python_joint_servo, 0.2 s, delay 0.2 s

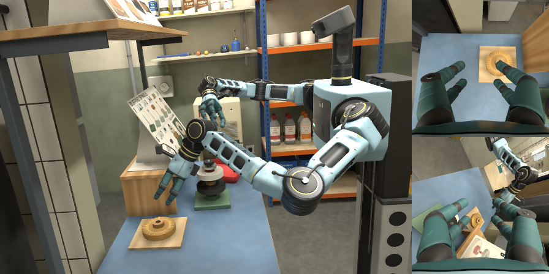R joints 88 48 -75 92 -42 68 151, 486 -54 321, -11 85 -51, 42 50 76, 40, tips 19 -28 131, 19 28 131, -19 28 131, -19 -28 131. L joints 57 38 -42 94 -137 88 -55, 633 237 195, 57 0 -82, 0 -100 0, 51, tips 19 34 131, 19 -34 131, -19 -34 131, -19 34 131. Torso joints 730. Base. Camera 426 1066 611, 8 -95 -29, -99 -6 -9
right.servo_j([1.539, 0.846, -1.303, 1.601, -0.737, 1.195, 2.632])
right.gripper.move(0.040)
right.move_thumb(0.019, -0.028, 0.131)
right.move_index(0.019, 0.028, 0.131)
right.move_middle(-0.019, 0.028, 0.131)
right.move_ring(-0.019, -0.028, 0.131)
left.servo_j([0.998, 0.672, -0.725, 1.649, -2.394, 1.527, -0.966])
left.gripper.move(0.051)
left.move_thumb(0.019, 0.034, 0.131)
left.move_index(0.019, -0.034, 0.131)
left.move_middle(-0.019, -0.034, 0.131)
left.move_ring(-0.019, 0.034, 0.131)
torso.move(0.730)
base.move(0.000, 0.000, 0.000)

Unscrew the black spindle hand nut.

right.servo_j([1.659, 0.690, -1.460, 1.502, -0.965, 1.351, 2.726])
right.gripper.move(0.041)
right.move_thumb(0.019, -0.029, 0.131)
right.move_index(0.019, 0.028, 0.132)
right.move_middle(-0.019, 0.028, 0.132)
right.move_ring(-0.019, -0.028, 0.132)
left.servo_j([0.997, 0.672, -0.725, 1.648, -2.393, 1.527, -0.967])
